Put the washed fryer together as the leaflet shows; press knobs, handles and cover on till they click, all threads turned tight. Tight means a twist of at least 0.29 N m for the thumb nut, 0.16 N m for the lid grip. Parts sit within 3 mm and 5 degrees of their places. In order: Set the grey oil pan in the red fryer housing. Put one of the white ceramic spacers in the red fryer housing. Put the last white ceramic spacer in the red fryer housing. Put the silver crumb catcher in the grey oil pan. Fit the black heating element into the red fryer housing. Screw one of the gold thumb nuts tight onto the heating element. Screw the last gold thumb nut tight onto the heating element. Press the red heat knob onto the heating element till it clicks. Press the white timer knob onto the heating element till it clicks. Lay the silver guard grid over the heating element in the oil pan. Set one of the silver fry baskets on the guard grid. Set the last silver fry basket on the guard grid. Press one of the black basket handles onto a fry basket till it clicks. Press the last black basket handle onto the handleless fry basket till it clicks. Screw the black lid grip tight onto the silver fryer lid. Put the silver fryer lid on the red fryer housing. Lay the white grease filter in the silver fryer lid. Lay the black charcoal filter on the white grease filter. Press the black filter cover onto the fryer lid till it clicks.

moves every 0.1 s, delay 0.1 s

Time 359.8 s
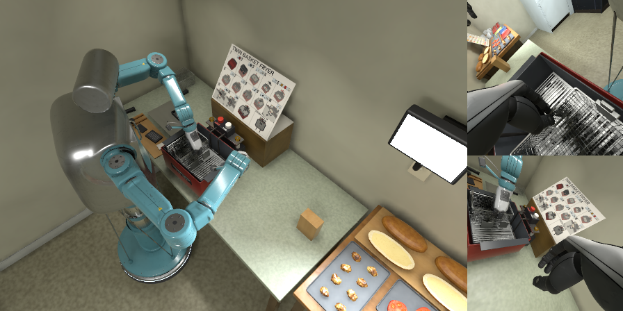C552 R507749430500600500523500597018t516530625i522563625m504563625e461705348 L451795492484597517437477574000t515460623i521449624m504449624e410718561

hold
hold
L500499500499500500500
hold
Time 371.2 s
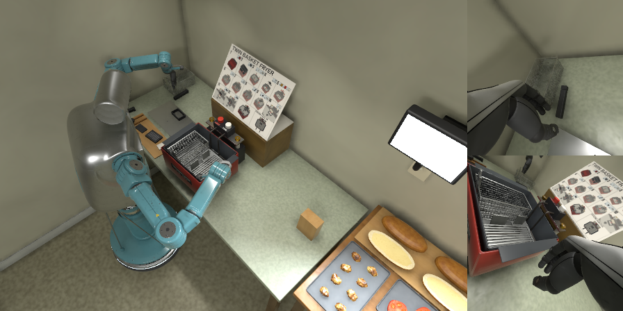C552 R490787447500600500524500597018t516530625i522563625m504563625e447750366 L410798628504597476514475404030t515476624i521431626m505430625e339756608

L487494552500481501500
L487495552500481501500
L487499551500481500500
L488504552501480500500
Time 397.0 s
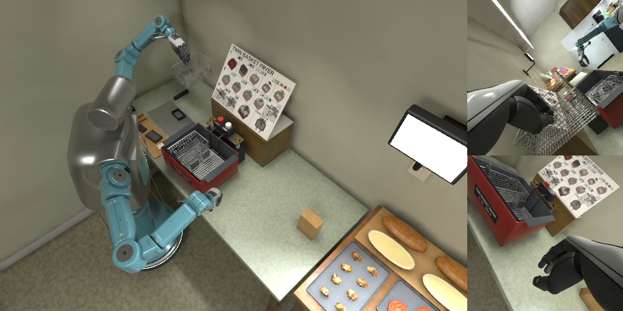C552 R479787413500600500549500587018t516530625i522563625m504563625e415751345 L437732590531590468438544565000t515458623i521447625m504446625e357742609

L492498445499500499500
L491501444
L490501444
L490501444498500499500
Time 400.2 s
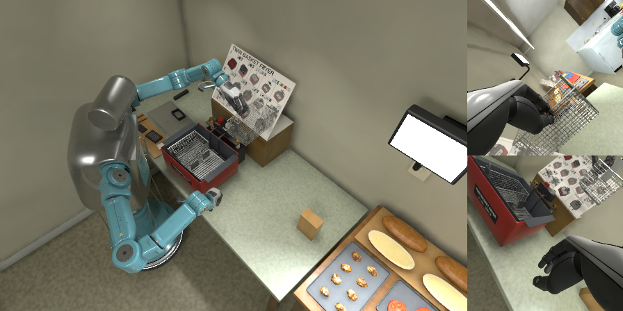C552 R479787413500600500549500587018t516530625i522563625m504563625e415751345 L507731496535588467439548563000t515458623i521447625m504447625e433742566

B490500501
B477499501
L497497500 B464499501
B452499501
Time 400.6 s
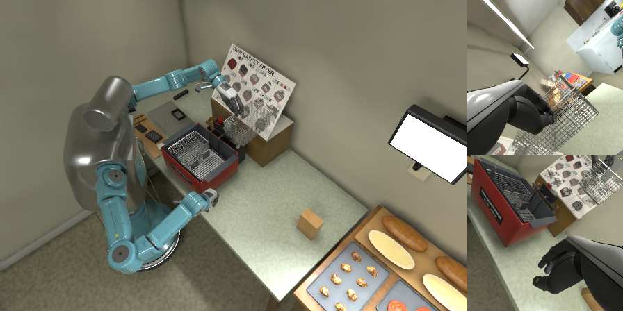C552 R473787412500600500548500588018t516530625i522563625m504563625e411751344 L501732495534588467439548563000t515458623i521447625m504447625e428743565

B444499502
B440498502
B440498502
B444499502
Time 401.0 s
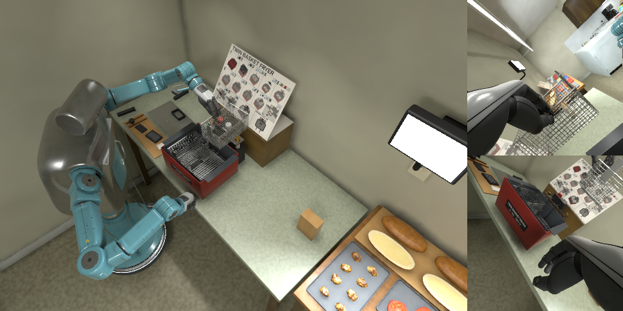C552 R448787407500600500548500588018t516530625i522563625m504563625e389751340 L476731490535588467438548562000t515458623i521447625m504447625e405742561

B452499501
B462499501
B474499501
B489500501
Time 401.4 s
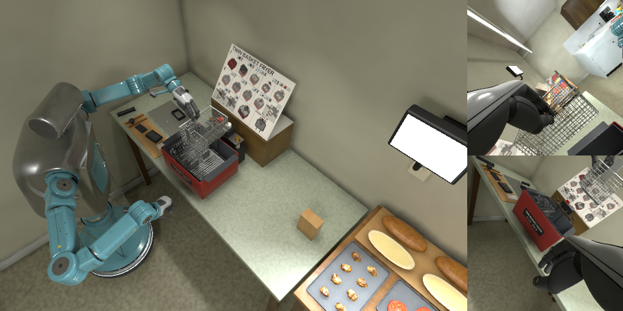C552 R429787403500600500548500588018t516530625i522563625m504563625e368751335 L456731487535588467438548562000t515458623i521447625m504447625e383742556

hold
hold
hold
hold
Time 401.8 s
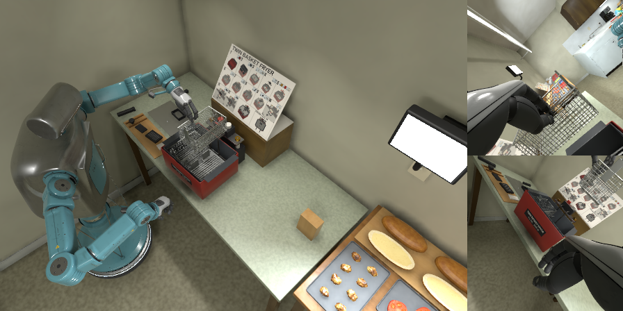C552 R429787403500600500547500588018t516530625i522563625m504563625e366751335 L456732487535588467438548562000t515458623i521447625m504447625e380743556

hold
hold
hold
hold
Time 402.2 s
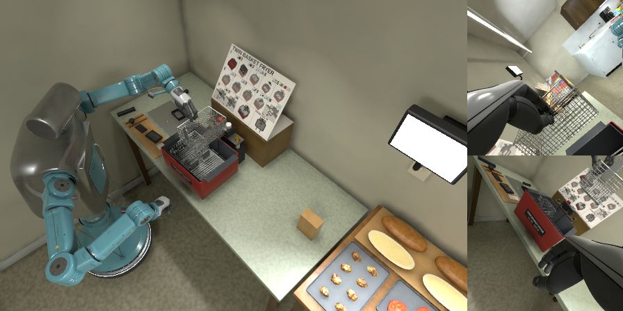C552 R428787403500600500547500588018t516530625i522563625m504563625e366751335 L456731487535588467438548562000t515458623i521447625m504447625e380742556

hold
Lt507460473i497534477m502520487
L500500500
L500503500
L500508500
L500515501
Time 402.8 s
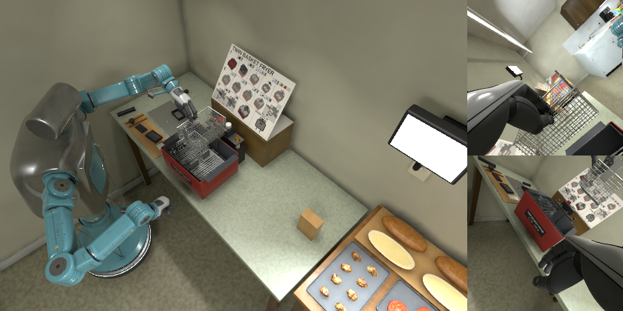C552 R428787403500600500547500588018t516530625i522563625m504563625e366751335 L456732487535588467438548562000t516458623i521447625m504447625e380743556

L500521500
L500528500
L501535500
L501541500500500500500
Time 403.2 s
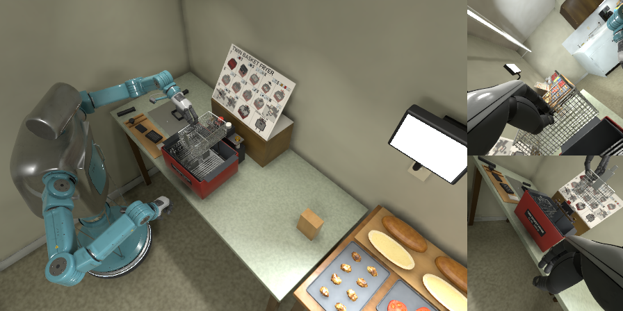C552 R428787403500600500547500588018t516530625i522563625m504563625e366751335 L456741487535588467438548562000t516458623i521447625m504447625e379749558

L501543500
L501540500
L501534500
L501528500500500500500
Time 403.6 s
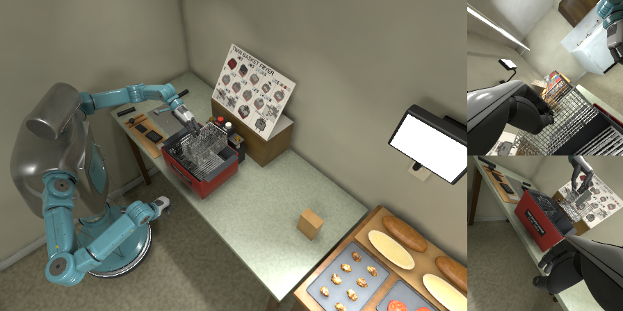C552 R428787403500600500547500588018t516530625i522563625m504563625e366751335 L456758487535588467438548562000t516458623i521447625m504447625e377760560

L500521500e496508503
L500513500
L500506500
L500502500
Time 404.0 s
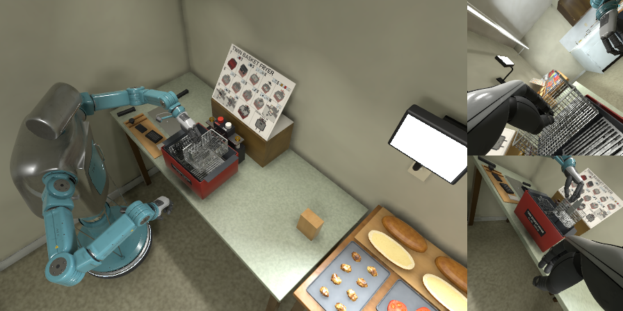C552 R428787403500600500547500588018t516530625i522563625m504563625e366751335 L457768487535588468438547562000t516458623i521447625m504447625e375764561

Lt506460474
hold
hold
hold
hold
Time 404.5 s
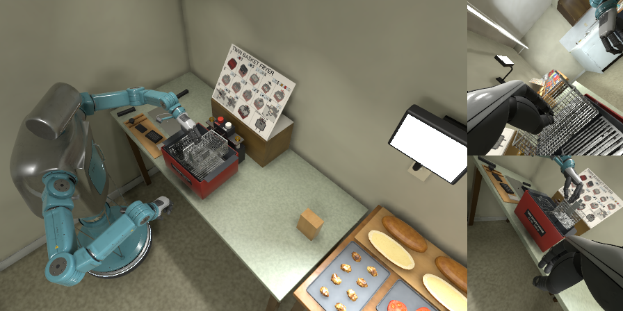C552 R428787403500600500547500588018t516530625i522563625m504563625e366751335 L457769487535588468438547562000t516458623i521447625m504447625e375765561

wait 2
L500499499500501500500
L500500499501502501500
L500510500
L500522500
L499531500
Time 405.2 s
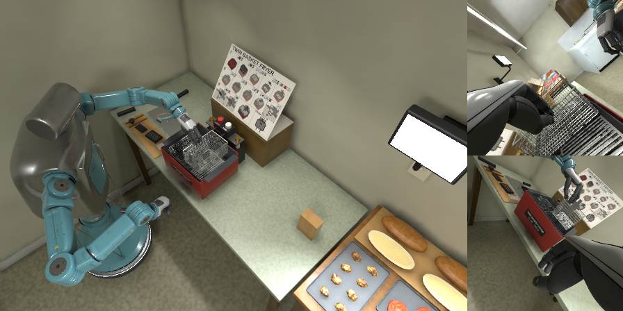C552 R428787403500600500547500588018t516530625i522563625m504563625e366751335 L457770486533589468438546564000t516458623i521447625m504447625e375765561

L499534500
L500537500
L500536501
L500529500
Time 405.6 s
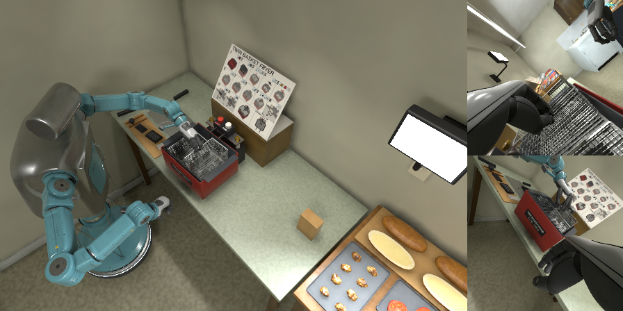C552 R428787403500600500547500588018t516530625i522563625m504563625e366751335 L457785486533589468438546564000t516458623i521447625m504447625e373773560

L500520500
L500510500
hold
hold
